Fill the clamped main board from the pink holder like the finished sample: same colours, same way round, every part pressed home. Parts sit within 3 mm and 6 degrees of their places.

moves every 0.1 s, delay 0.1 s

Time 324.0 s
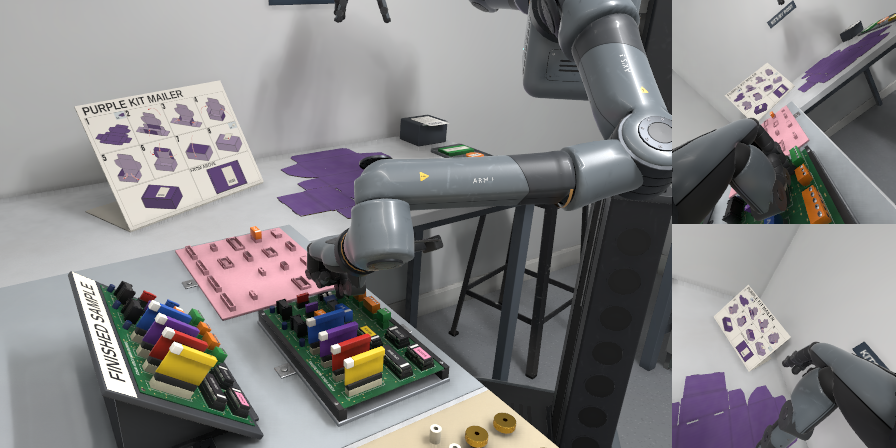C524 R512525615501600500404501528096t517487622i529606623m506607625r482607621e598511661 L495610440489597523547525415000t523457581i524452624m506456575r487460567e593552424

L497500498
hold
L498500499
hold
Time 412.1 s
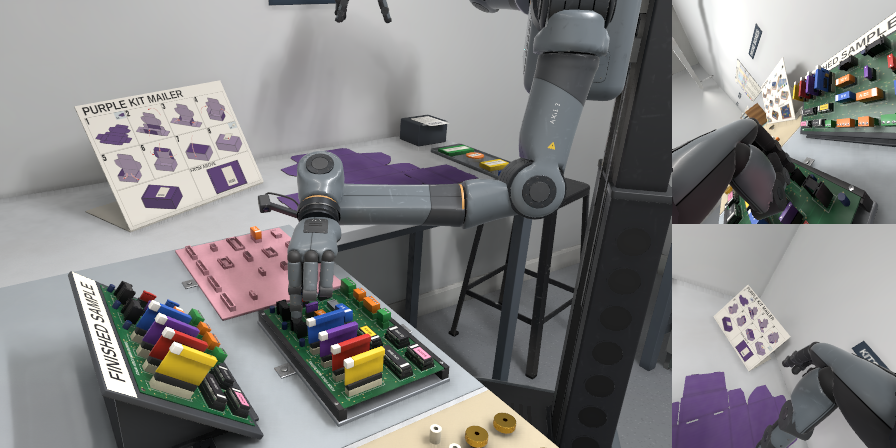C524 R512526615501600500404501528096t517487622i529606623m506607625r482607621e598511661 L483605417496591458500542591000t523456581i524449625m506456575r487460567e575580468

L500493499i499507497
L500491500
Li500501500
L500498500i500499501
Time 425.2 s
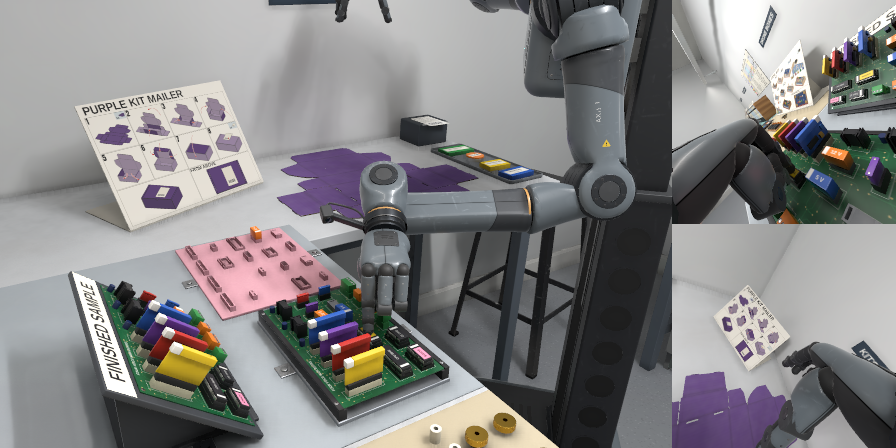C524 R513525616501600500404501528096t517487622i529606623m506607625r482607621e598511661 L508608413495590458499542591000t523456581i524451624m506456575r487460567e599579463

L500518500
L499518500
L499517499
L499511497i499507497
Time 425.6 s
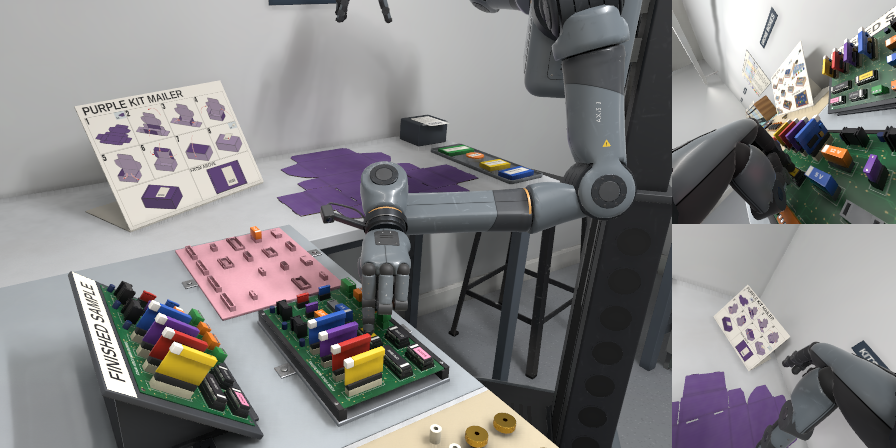C524 R513525616501600500404501528096t517487622i529606623m506607625r482607621e598511661 L508608414495590457499543590000t523456581i524448625m506456575r487460567e599579463

L500505495i499508497
L500499494
L500495496i499512495
L500492499
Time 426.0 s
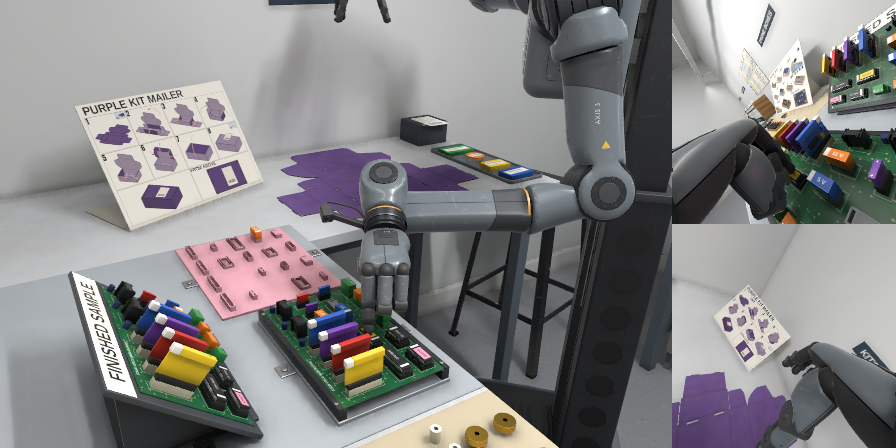C524 R512525615501600500404501528096t517487622i529606623m506607625r482607621e598511661 L508608412497591459500541591000t523456581i524453624m506456575r487460567e599579463

L500491501i500503499
L500494500i500498501
Li500497501
hold
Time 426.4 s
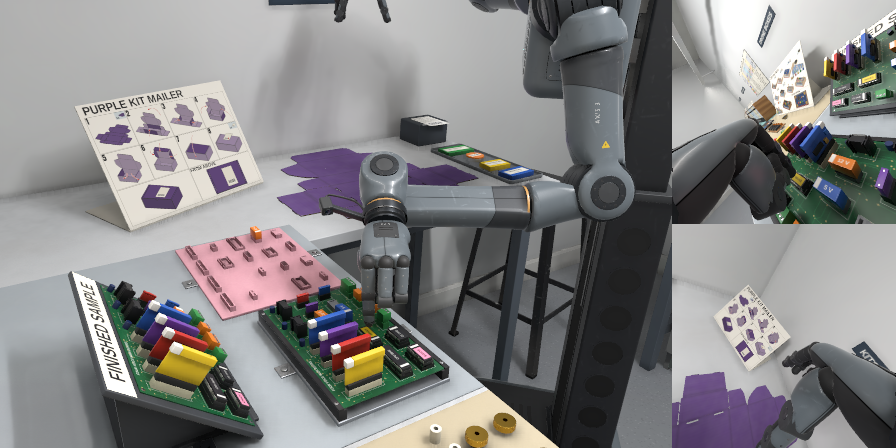C524 R512525615501600500404501528096t517487622i529606623m506607625r482607621e598511661 L508605412497591460500541591000t523456581i523456622m506456575r487460567e599579463

Li500499501
hold
hold
L504495494i500498501
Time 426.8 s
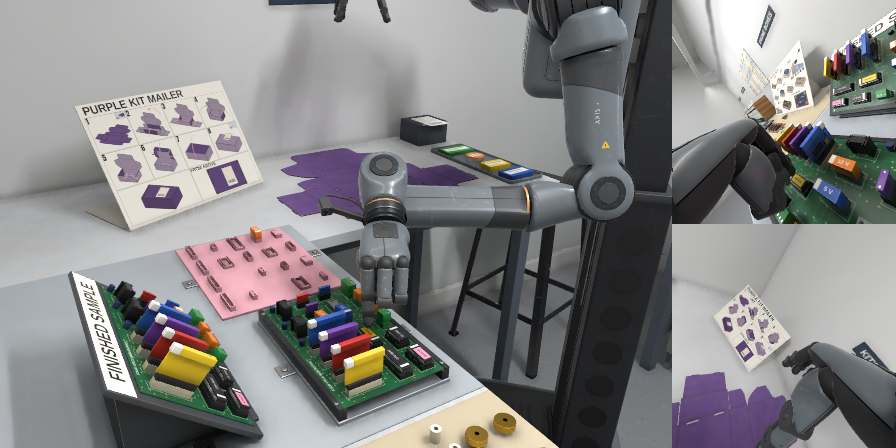C524 R512525615501600500404501528096t517487622i529606623m506607625r482607621e598511661 L508605412497591460500540591000t523456581i523454623m506456575r487460567e599579463

L509492485i500499500e508496491
L514494476i500499500e513494488
L517498471
L513502477
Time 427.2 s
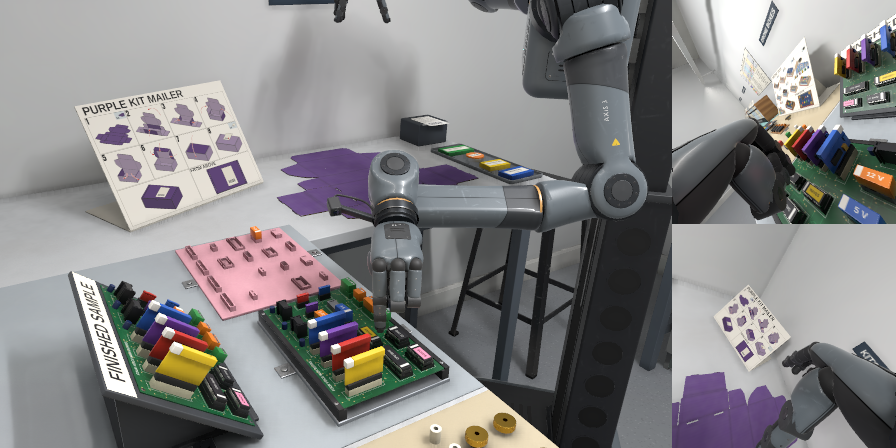C524 R512525615501600500404501528096t517487622i529606623m506607625r482607621e598511661 L512602405497591460500540591000t523456581i523453623m506456575r487460567e602577460

L508505485
L504505493499500500500
L501504498
L500503500
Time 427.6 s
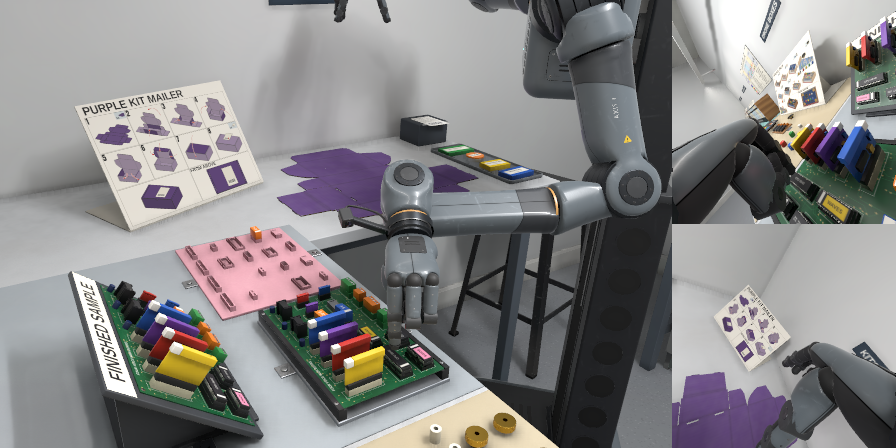C524 R512525615501600500404501528096t517487622i529606623m506607625r482607621e598511661 L515604399497591459500541591000t523456581i523453623m506456575r487460567e606576458

L500502500
hold
hold
hold
L500503501
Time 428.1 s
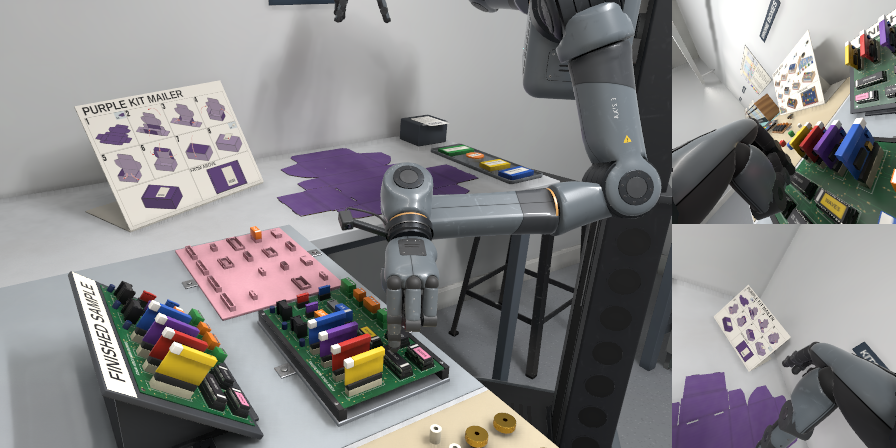C524 R512525615501600500404501528096t517487622i529606623m506607625r482607621e598511661 L515605399497591459500541591000t523456581i523453623m506456575r487460567e606576458

L500506502500500499500
L500506501
L500505500
L500505500
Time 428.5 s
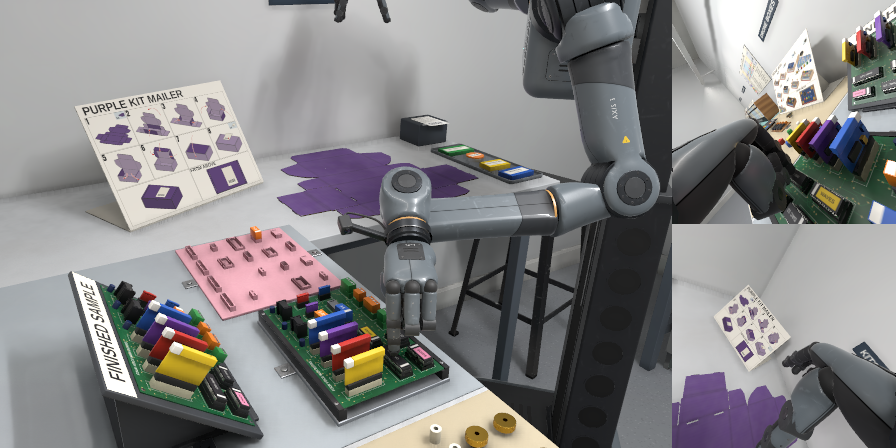C524 R512525615501600500404501528096t517487622i529606623m506607625r482607621e598511661 L515606400498591459501541591000t523456581i523453623m506456575r487460567e606576458

L500506501
L500508501i500497501
L500511500i500497501
L500513499i500497501
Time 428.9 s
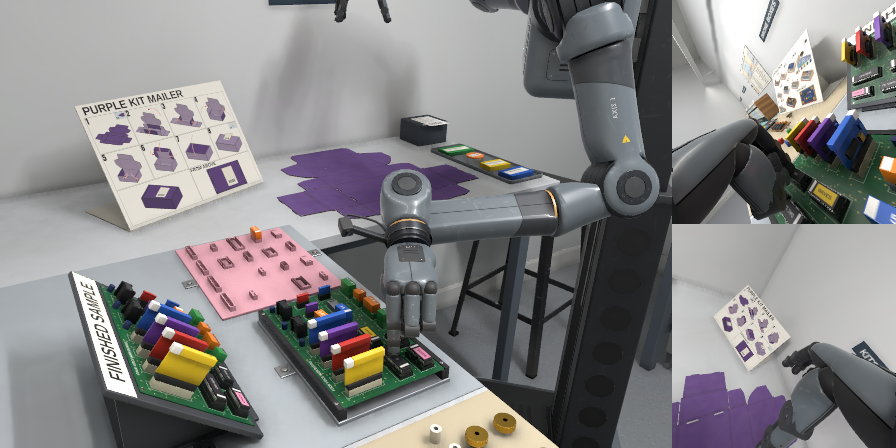C524 R512525615501600500404501528096t517487622i529606623m506607625r482607621e598511661 L515607400497591458500542591000t523456581i524451624m506456575r487460567e606576459

L500514499i500503499
L499515499i500504499
Li500505498
L499514499i500506498
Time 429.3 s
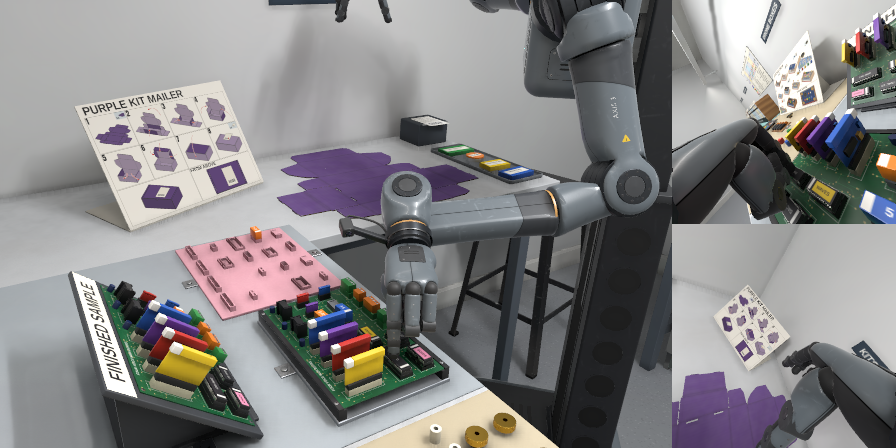C524 R513525616501600500404501528096t517487622i529606623m506607625r482607621e598511661 L515608401496590457500543590000t523456581i524450625m506456575r487460567e606576459

Li500504498
L499509498i499508497
L500504496
L499499496
L500495497i500505498
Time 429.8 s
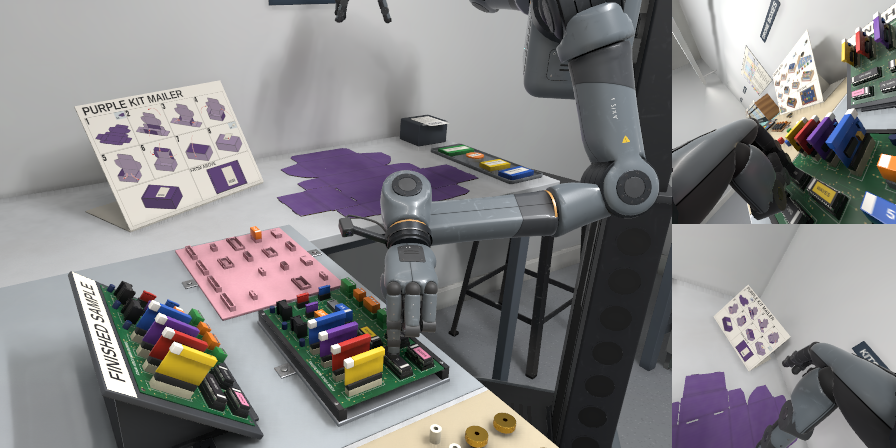C524 R512526615501600500404501528096t517487622i529606623m506607625r482607621e598511661 L515608400496591458500542591000t523456581i524451624m506456575r487460567e606576459

L500492499i500505498e500498496
L501491500i500499500e500498495
L500494501i500498501
Li500497501
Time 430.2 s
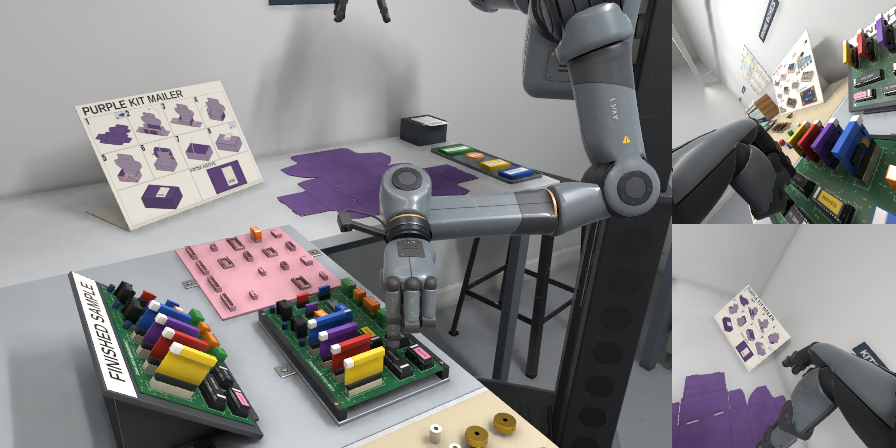C524 R512525615501600500404501528096t517487622i529606623m506607625r482607621e598511661 L515605400497591459501541591000t523456581i523456622m506456575r487460567e606576458

Li500498501
hold
hold
hold
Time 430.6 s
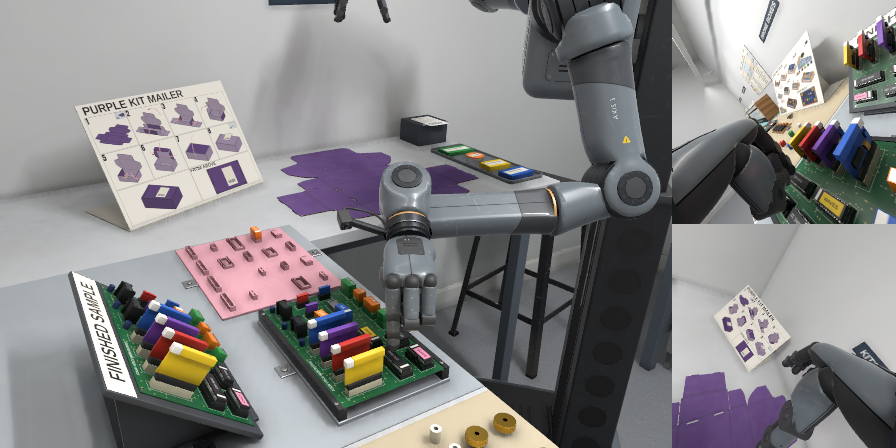C524 R512525615501600500404501528096t517487622i529606623m506607625r482607621e598511661 L515605400497591459501541591000t523456581i523453624m506456575r487460567e605576458

L509496502
L517492505
L520495506
L517501505e518493498
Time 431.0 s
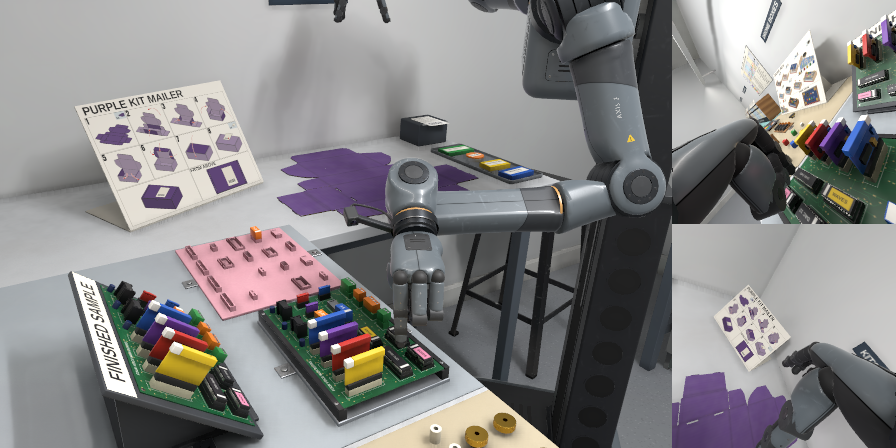C524 R512525615501600500404501528096t517487622i529606623m506607625r482607621e598511661 L518603401497591459501541591000t523456581i524452624m506456575r487460567e609575459

L510504503e512493495
L504505501
L501504500
L500503500
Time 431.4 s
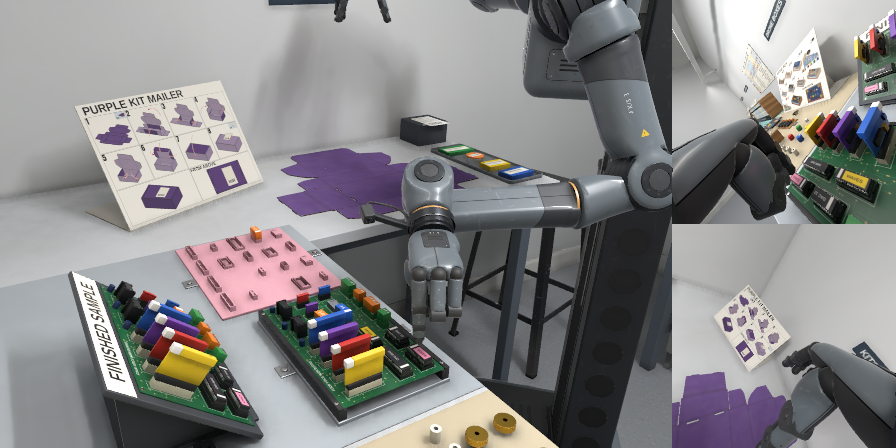C524 R512525615501600500404501528096t517487622i529606623m506607625r482607621e598511661 L523604402497591459501541591000t523456581i524452624m506456575r487460567e614573458

hold
hold
hold
hold
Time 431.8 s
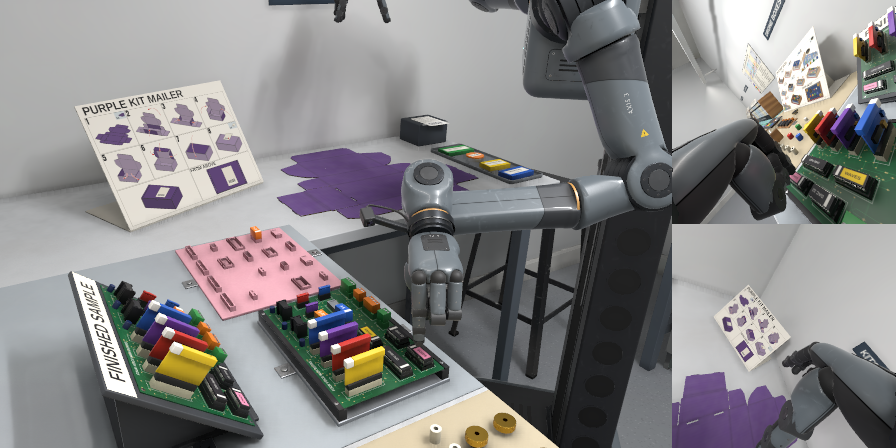C524 R512525615501600500404501528096t517487622i529606623m506607625r482607621e598511661 L523604402497591459501541591000t523456581i524452624m506456575r487460567e614573458

L500503500
L500506500
L500506500
L501505500
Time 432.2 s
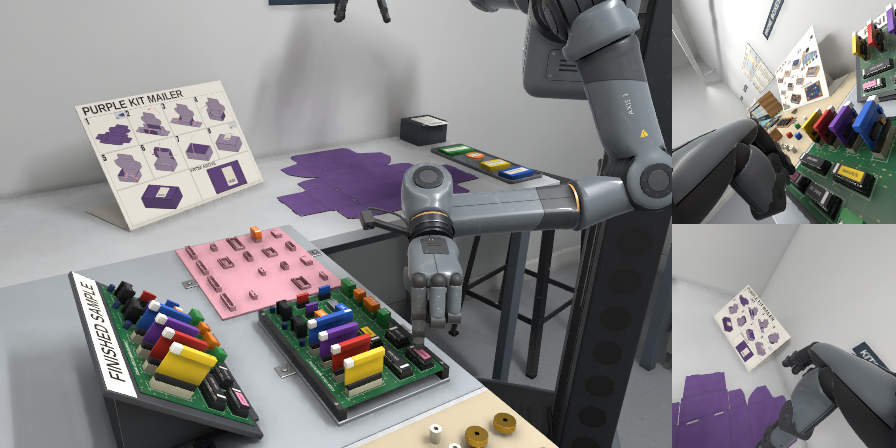C524 R512525615501600500404501528096t517487622i529606623m506607625r482607621e598511661 L523606402497591459501541591000t523456581i524452624m506456575r487460567e614573459

L501505500
L500506500
L500507501
L500510501
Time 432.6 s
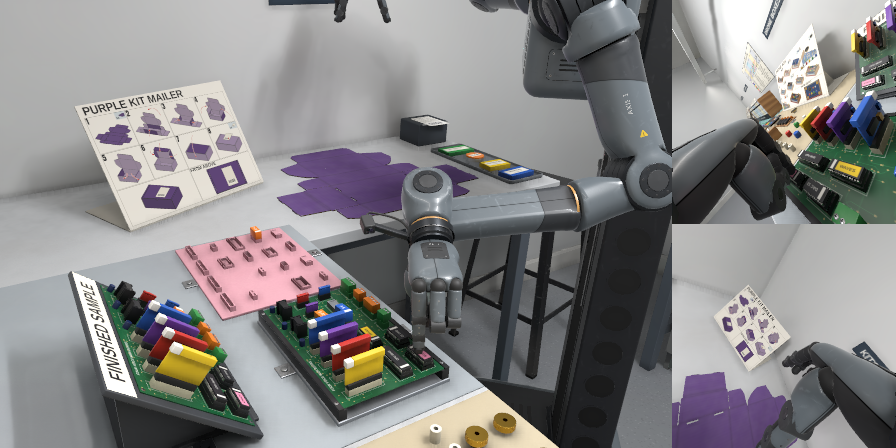C524 R512525615501600500404501528096t517487622i529606623m506607625r482607621e598511661 L523607402497591459501542591000t523456581i524452624m506456575r487460567e614573459

L500512500
L500514499i500503499
L500513499i500504499
L500513500
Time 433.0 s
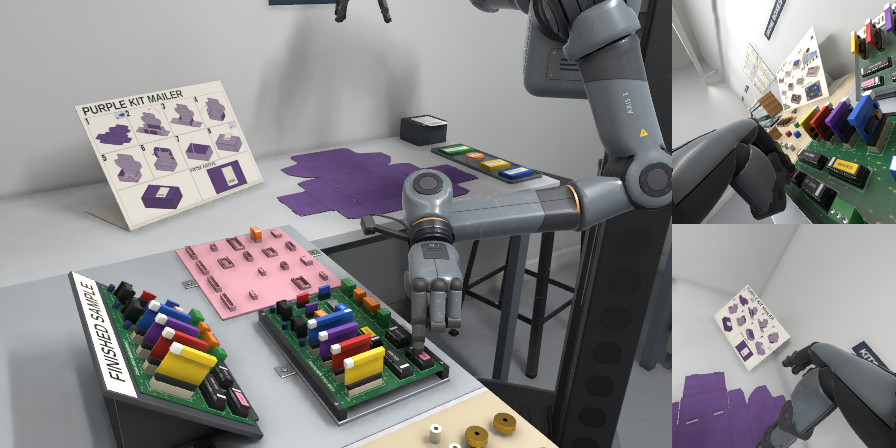C524 R512525616501600500404501528096t517487622i529606623m506607625r482607621e598511661 L523608403496590457500543590000t523456581i524450625m506456575r487460567e614573459

Li500506498
L500512499
L500508498
L500502497i499509497
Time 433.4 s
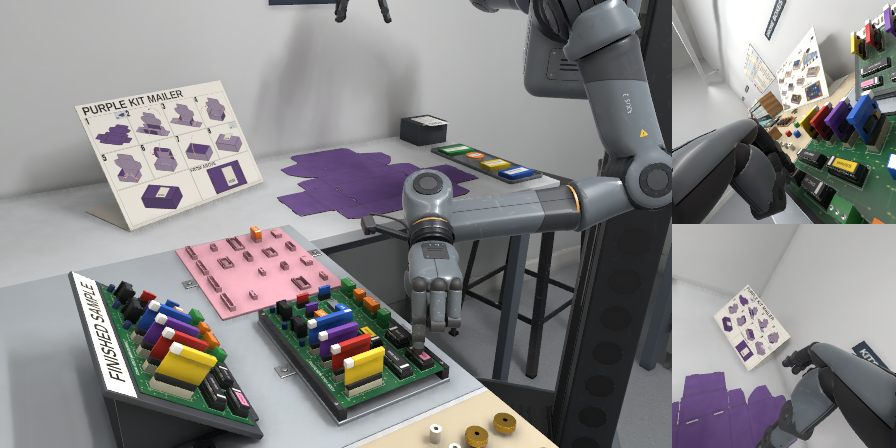C524 R512526615501600500404501528096t517487622i529606623m506607625r482607621e598511661 L523608403496590457500543590000t523456581i524449625m506456575r487460567e614573460

L500498496
L500494497i499508497
L500491499i499507497
L500491500i500502499
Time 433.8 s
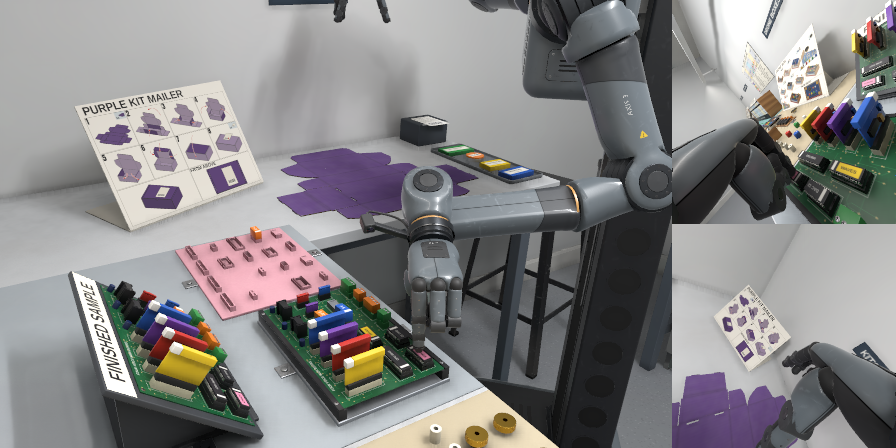C524 R512525615501600500404501528096t517487622i529606623m506607625r482607621e598511661 L523606402497591459501541591000t523456581i523455623m506456575r487460567e614574459

L500494501i500499501
L500498500i500498501
hold
Li500499500
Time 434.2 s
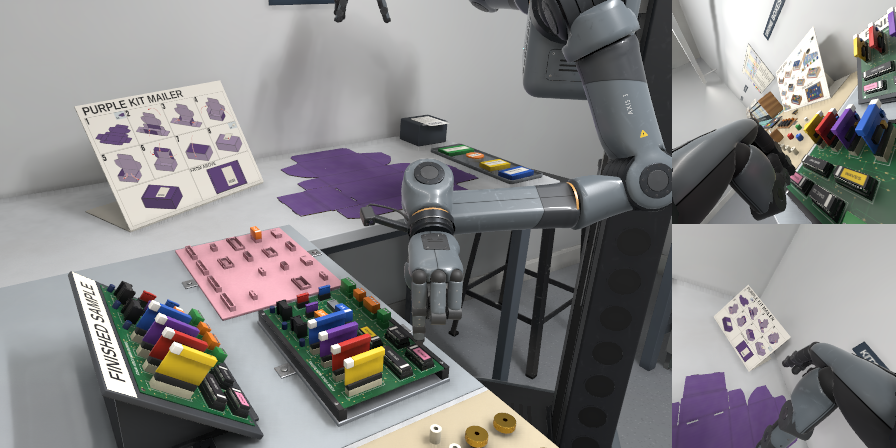C524 R512525615501600500404501528096t517487622i529606623m506607625r482607621e598511661 L523604402497591459501541591000t523456581i523453624m506456575r487460567e614573459

hold
hold
L497495506e497501497
L492491513e493502499
L488494520e489505504
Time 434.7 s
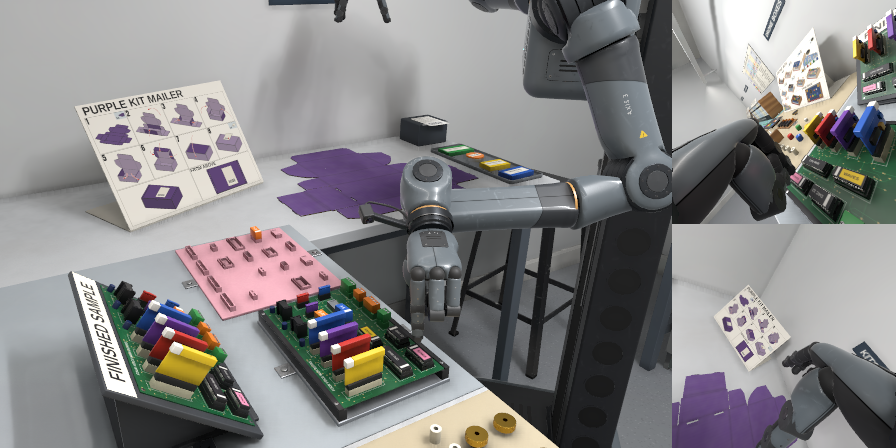C524 R512525615501600500404501528096t517487622i529606623m506607625r482607621e598511661 L522603404497591459501541591000t523457581i523453624m506456575r487460567e614574459

L486499524e487507507
L489503520e490506506
L493504512
L498505505
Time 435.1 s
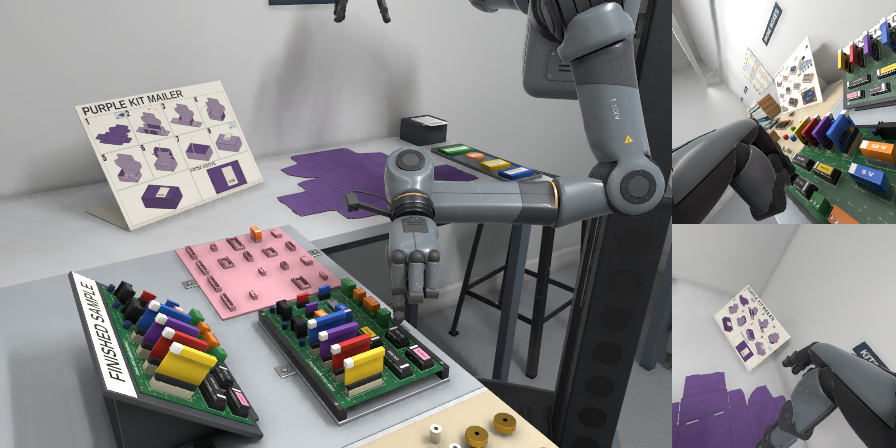C524 R512525615501600500404501528096t517487622i529606623m506607625r482607621e598511661 L517603412498591459501541591000t523457581i523453624m506456575r487460567e609576461

L500505501
hold
L500502500
hold
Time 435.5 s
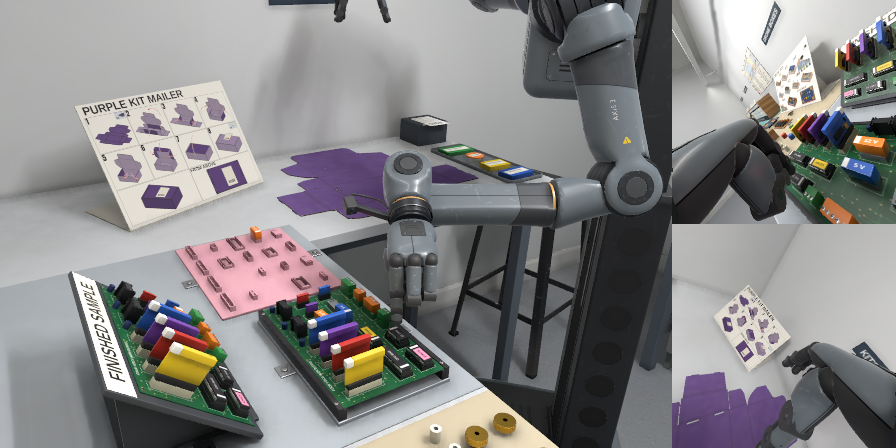C524 R512525615501600500404501528096t517487622i529606623m506607625r482607621e598511661 L517604413498591459501541591000t523457581i523453624m506456575r487460567e609576461

hold
hold
L501504500
L501507500
L500507500
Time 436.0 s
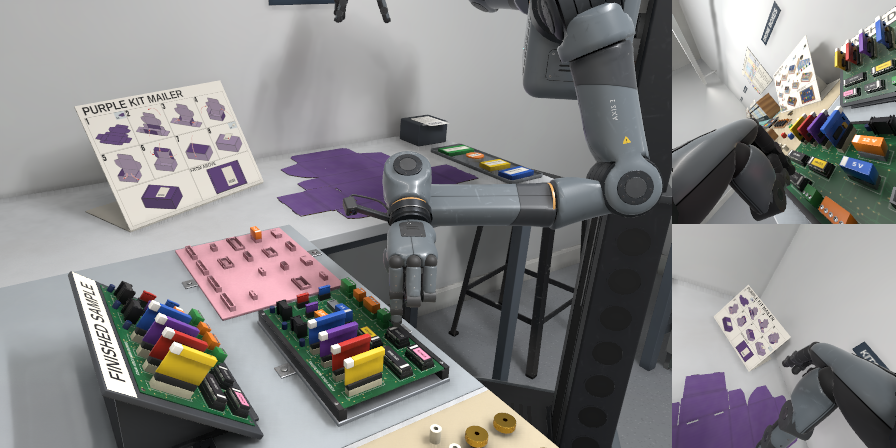C524 R512525615501600500404501528096t517487622i529606623m506607625r482607621e598511661 L517605413498591459501541591000t523457581i523453624m506456575r487460567e609576462

L500505500
L500506500e501498496
L500506500e501497493
L500508500500500500500i500499501e501498495
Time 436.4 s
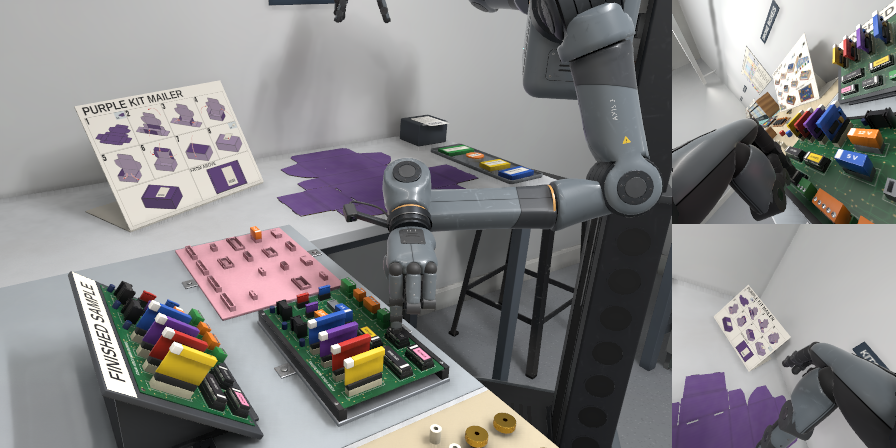C524 R512525615501600500404501528096t517487622i529606623m506607625r482607621e598511661 L517608413498591459501541591000t523457581i523453624m506456575r487460567e609576461

L500511500
L501513500
L501515499i500501499
L500515499i500501500
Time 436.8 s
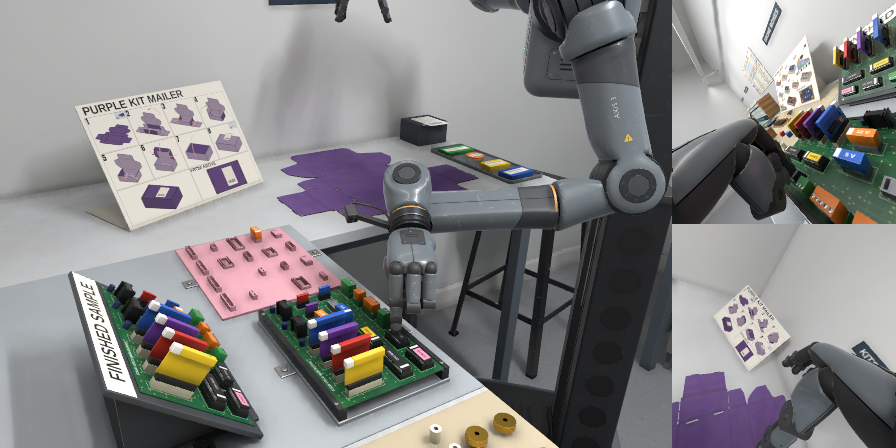C524 R512525615501600500404501528096t517487622i529606623m506607625r482607621e598511661 L517608414496590457500543590000t523456581i524450625m506456575r487460567e609575460

hold
L500515498i500505499
L500514498i500504499
L500509497i499507498
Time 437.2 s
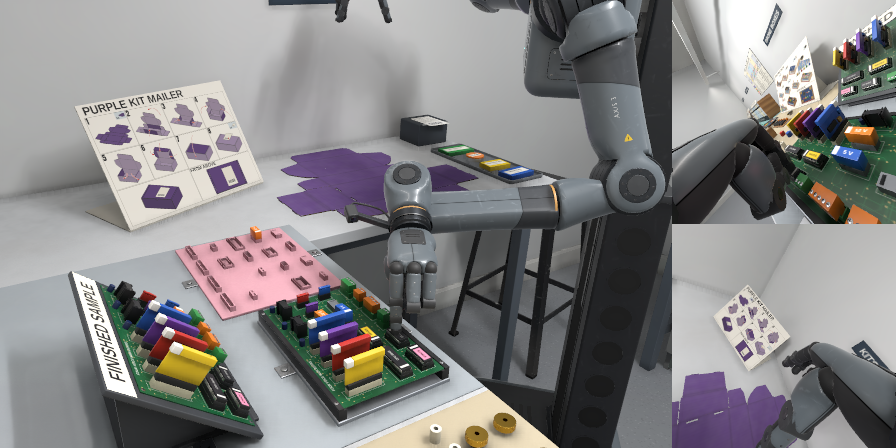C524 R513526616501600500404501528096t517487622i529606623m506607625r482607621e598511661 L517608414496590457500543590000t523456581i524448625m506456575r487460567e609576460

L500504495i499508497
L500499495i499508497
L500495497i499506498
L501492499
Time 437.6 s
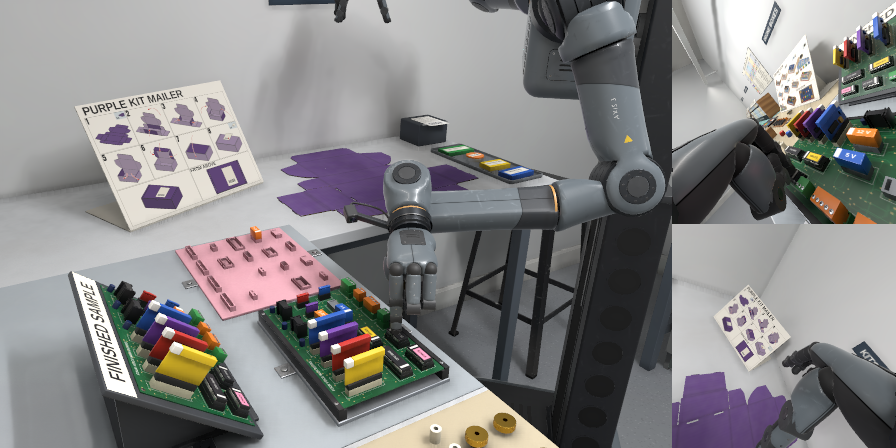C524 R512525615501600500404501528096t517487622i529606623m506607625r482607621e598511661 L517608413497591458500542591000t523456581i523453624m506456575r487460567e609576460

L501492500i500502499
L500495501i500499500
L500497500
hold
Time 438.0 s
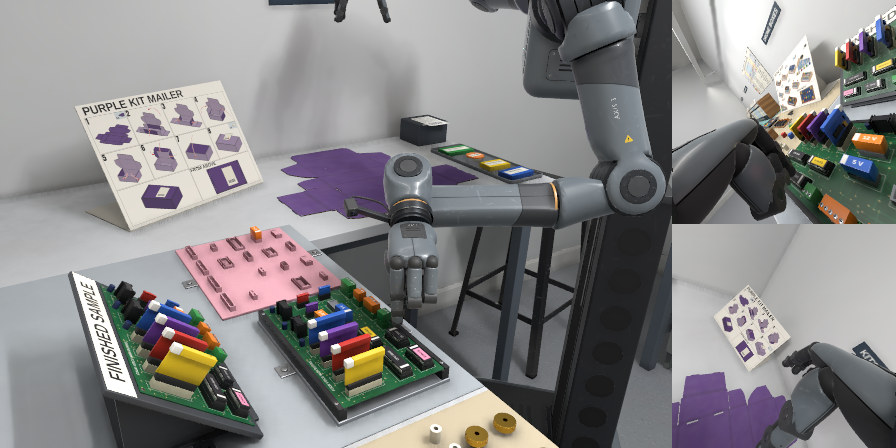C524 R512525615501600500404501528096t517487622i529606623m506607625r482607621e598511661 L517605413497591459501541591000t523456581i523455623m506456575r487460567e609575460

Li500501500
hold
Li500501500
L500500501i500499500
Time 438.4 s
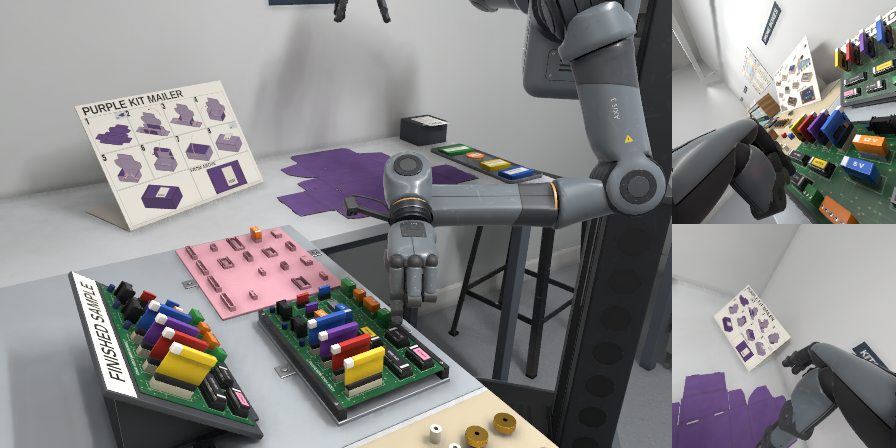C524 R512525615501600500404501528096t517487622i529606623m506607625r482607621e598511661 L517605413497591459501541591000t523456581i523454623m506456575r487460567e609575460

L499495503500505500500
L498490506500510500500
L497490510500518500500i500499500e523487486
L496493513500525501500e530481482
